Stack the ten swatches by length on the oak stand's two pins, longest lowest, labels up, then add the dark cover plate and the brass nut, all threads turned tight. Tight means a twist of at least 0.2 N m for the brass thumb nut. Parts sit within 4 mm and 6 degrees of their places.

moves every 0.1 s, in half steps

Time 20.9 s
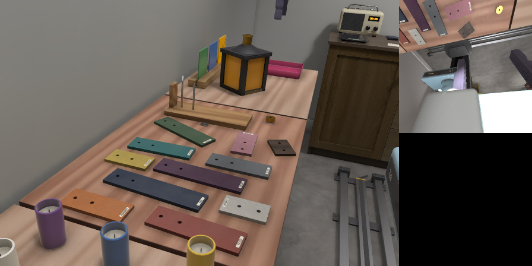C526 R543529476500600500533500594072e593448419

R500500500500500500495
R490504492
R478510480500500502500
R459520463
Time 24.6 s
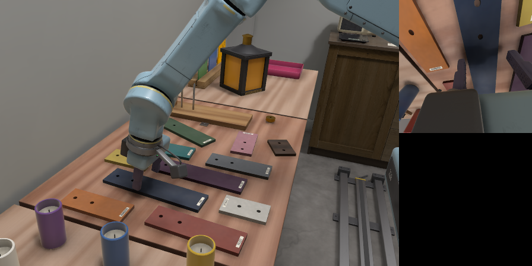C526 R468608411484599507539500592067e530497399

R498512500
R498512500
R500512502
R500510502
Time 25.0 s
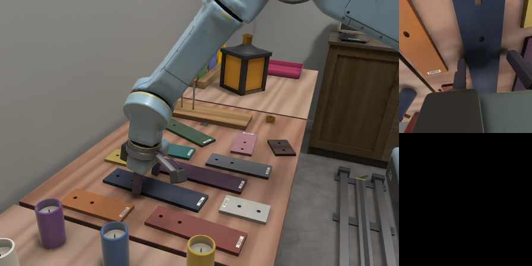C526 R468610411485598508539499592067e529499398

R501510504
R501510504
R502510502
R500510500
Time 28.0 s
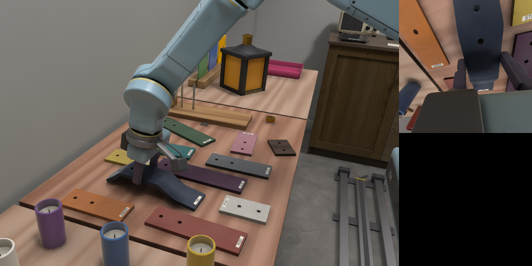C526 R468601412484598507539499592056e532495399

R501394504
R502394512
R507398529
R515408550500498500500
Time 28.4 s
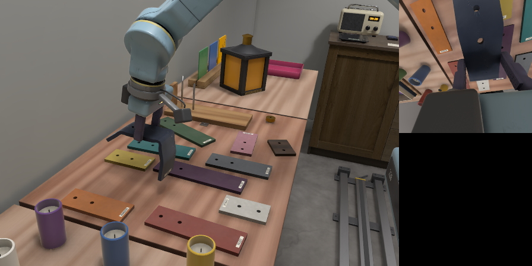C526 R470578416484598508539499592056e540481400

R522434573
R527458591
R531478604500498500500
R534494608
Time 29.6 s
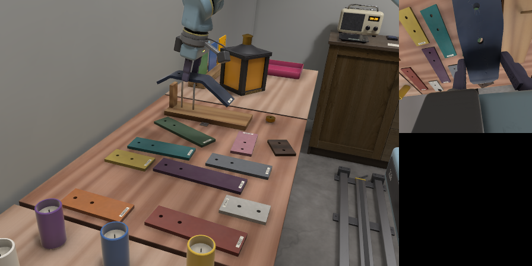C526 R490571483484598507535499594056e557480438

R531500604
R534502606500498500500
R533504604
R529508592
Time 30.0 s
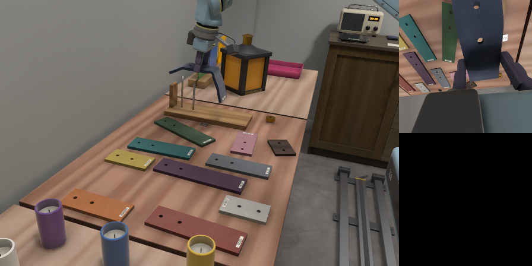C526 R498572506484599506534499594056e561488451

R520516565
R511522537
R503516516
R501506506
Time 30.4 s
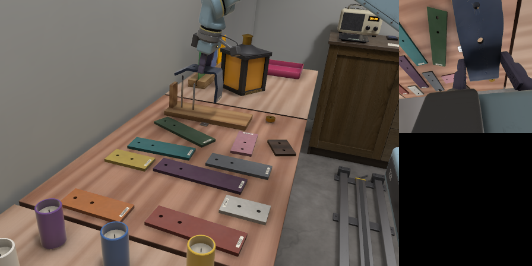C526 R500575513484598506534499594056e562495457

hold
hold
R500500498500498500500
hold
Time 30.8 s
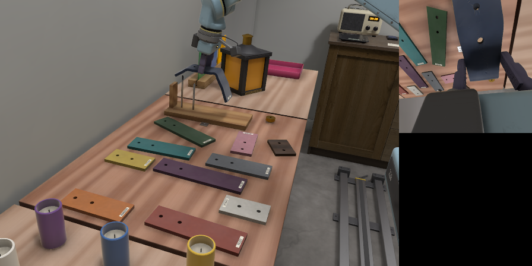C526 R500575513484598506533499594056e562495457

R500500500
hold
hold
R502504500
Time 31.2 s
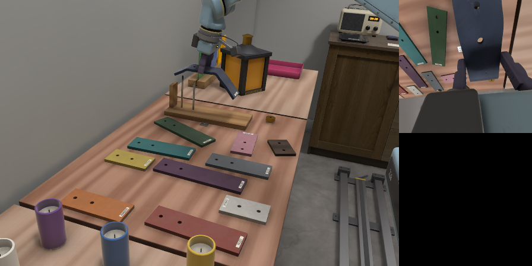C526 R500575513484598506533499594056e562495457

R502508502
R502512502
R502512500
R502512500
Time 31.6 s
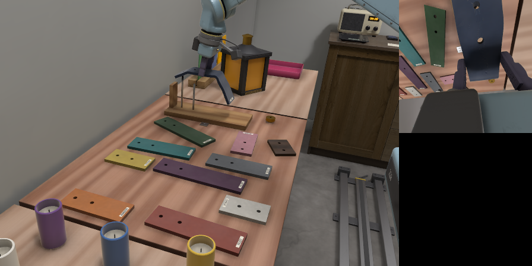C526 R500577513484598506533499594056e562496457

R500510500
R500512500
R500510500
R500510500
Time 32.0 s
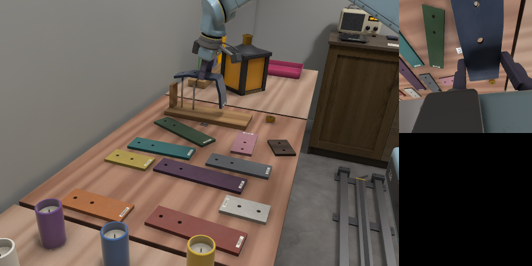C526 R500580513484598506533499594056e562497458

R500512500
R500512500
R500512500
R500512500
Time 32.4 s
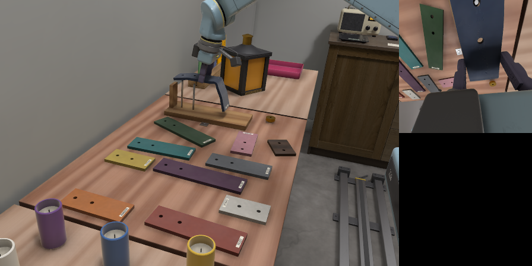C526 R500582513484598506533499594056e562498458

R500512500
R500510500
R500506500
hold
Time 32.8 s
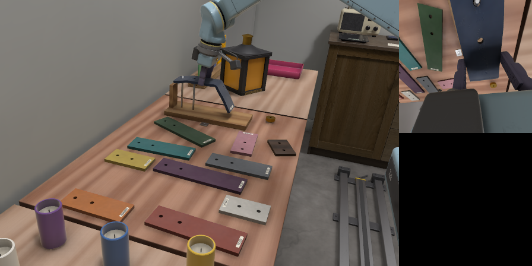C526 R500584513484598506533499594056e561499459

hold
R500508500
R502516500
R500522500
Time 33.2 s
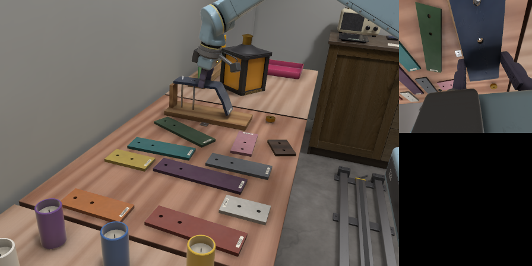C526 R500586513484598506533499594056e561500459

R500524500
R500530500
R500536500
R500536500
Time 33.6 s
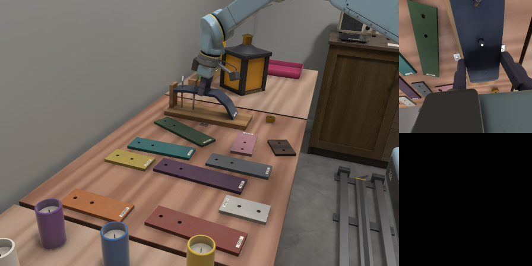C526 R500593513484598506533499594056e560504460

R500536500
R500536500
R500538500
R500538498
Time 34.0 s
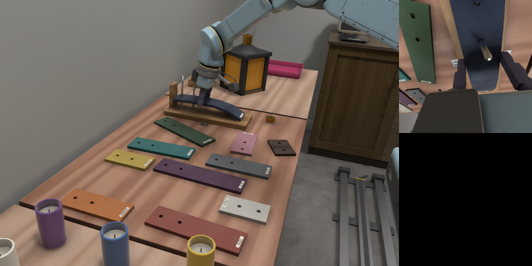C526 R500602513484598506533499594056e559509462

R500534500
R500530500
R500526500
R500516500
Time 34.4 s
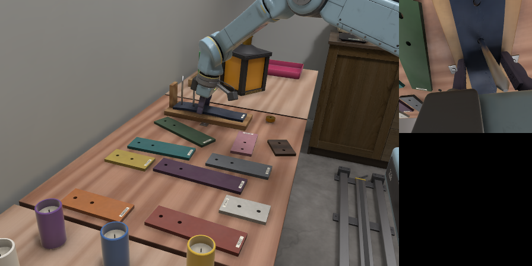C526 R500608513484598506533499594056e558513463

hold
hold
R500500500500500500512
hold
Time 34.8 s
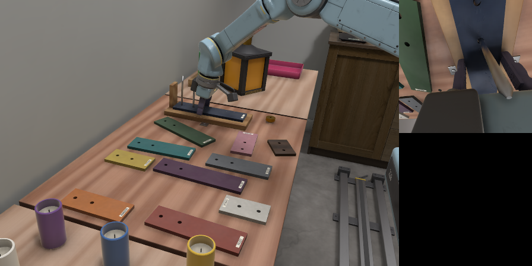C526 R500608513484598506533499594056e558514463

hold
hold
hold
R500498498
R499494496
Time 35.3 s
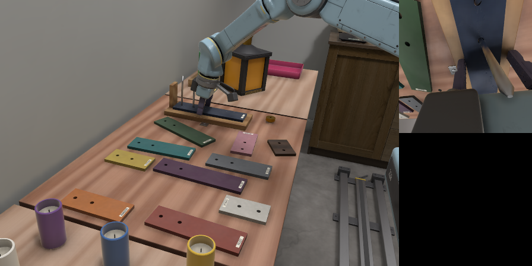C526 R500608513484598506533499594068e558514463

R499476492
R497462484
R495458452500502500500
R493466418
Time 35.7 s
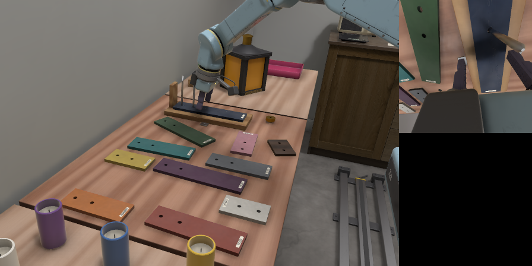C526 R500600505484598507534499594068e558506459

R489480396
R491498394
R491506394500502498500
R490506390
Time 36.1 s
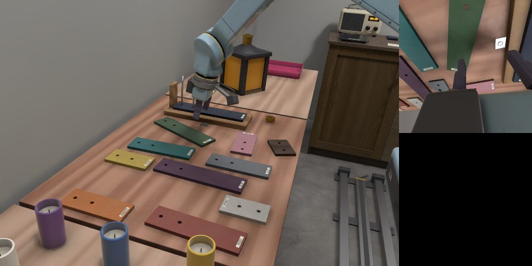C526 R498599485484598507534499594068e554493447

R490506390
R492506392498502500500
R492506390
R490508392
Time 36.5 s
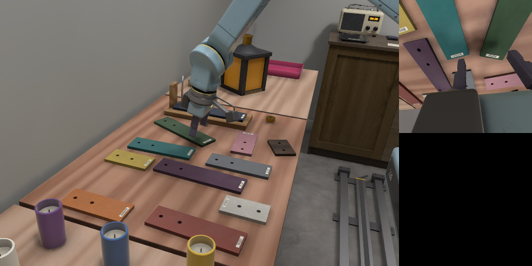C526 R496601458484598506536500593068e548487434

R488510392
R490512392500502500500
R491516394
R492520400
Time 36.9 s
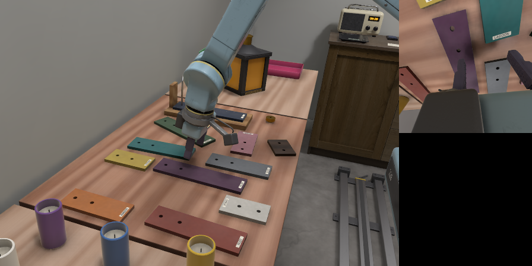C526 R493604435483598507537500593068e542485418

R494524424
R496524454
R498518478
hold
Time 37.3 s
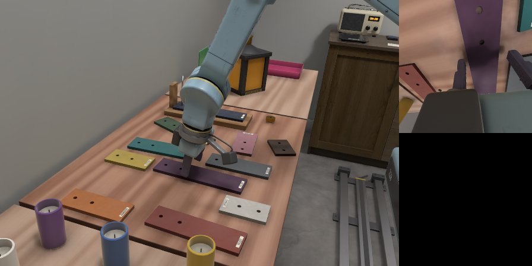C526 R493608426483598507537500593068e538487410

R502500500
hold
R500500500
R500506500
R500510502
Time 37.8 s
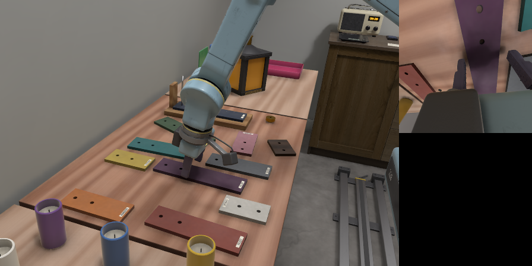C526 R493609426484598507537500593068e538487410

R500512502
R500510502
R500510502
R501510504
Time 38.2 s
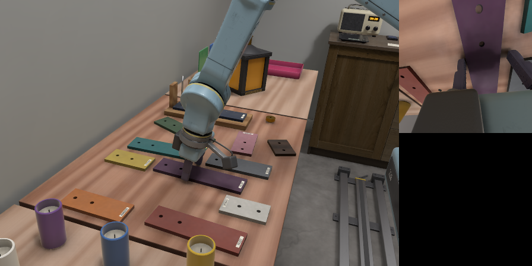C526 R493611426484598507537500593068e537489411

R501512504
hold
R500504500
hold
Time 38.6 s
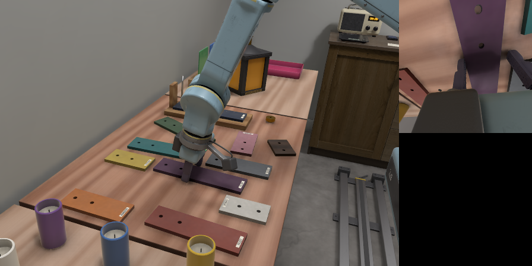C526 R493612427484598507537499593068e537490411

hold
R500504500500500500490
R500504500500500500490
R500504500498500500486
hold
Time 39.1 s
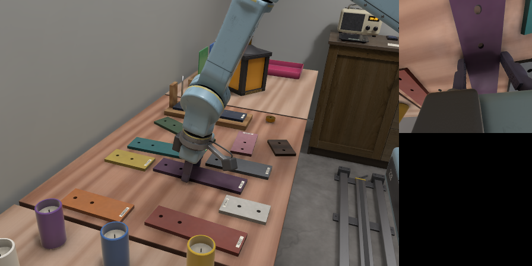C526 R493612427484598507537500593056e537490411

hold
hold
R500488500500500498496
R500468500
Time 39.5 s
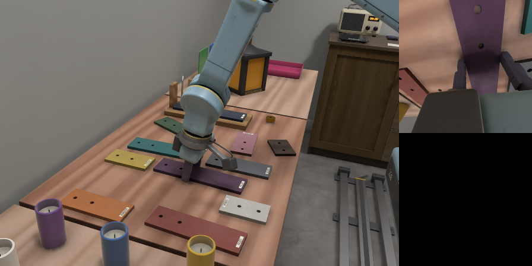C526 R493611427484599507537499593056e537489411

R500436500
R500414502
R501402504
R500398510
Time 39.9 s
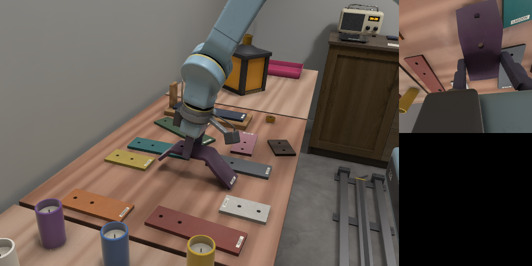C526 R493594427484599507537499593056e545477408

R501402526500498500500
R502410546
R505430570
R504452589
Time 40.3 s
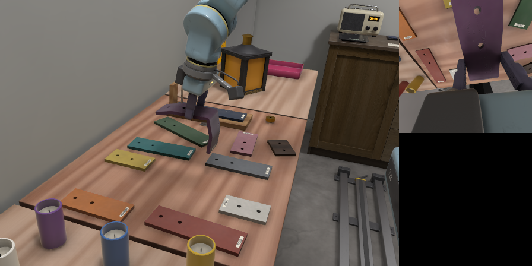C526 R494577435484598507536499593056e555467412

R506476599498498500500
R507492606
R507500604
R507502604
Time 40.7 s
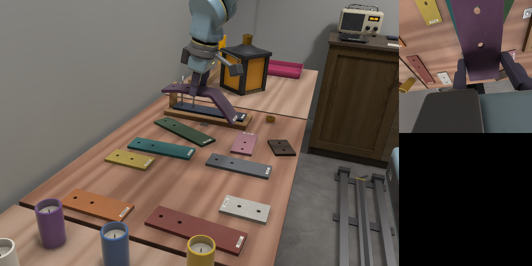C526 R495572456484599506535500594056e558470425

R507502604502498502500
R509502606
R509502604
R507502604500500500500
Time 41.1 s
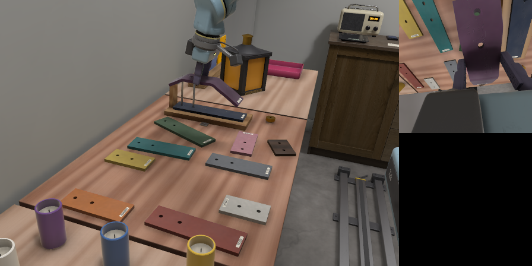C526 R497572479484598506534499594056e560477438

R507502606
R507502604
R508506598
R508512588500498500500
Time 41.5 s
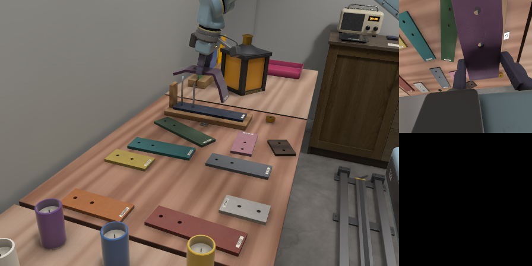C526 R498573502484599506534500594056e561489451

R505522560
R502526532
R500518510502500502500
hold
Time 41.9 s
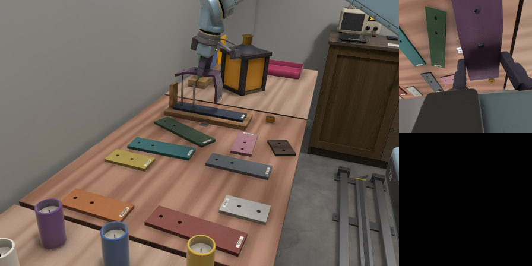C526 R499577513484599506533500594056e560497456

hold
hold
hold
hold
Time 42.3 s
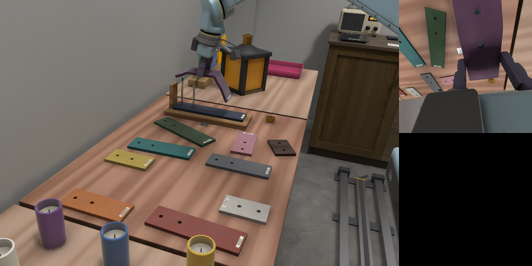C526 R499577513484598507533499594056e561496456

R498500500
R496502501
R496508501
R498512500
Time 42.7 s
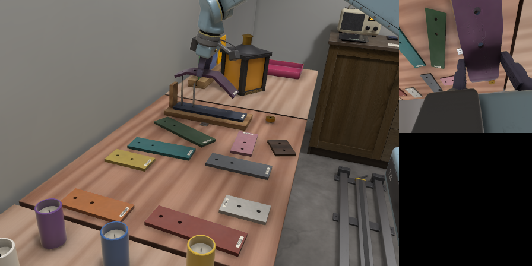C526 R499578513484598507533499594056e560497456

R500512500
R500512500
R500512500
R500512500
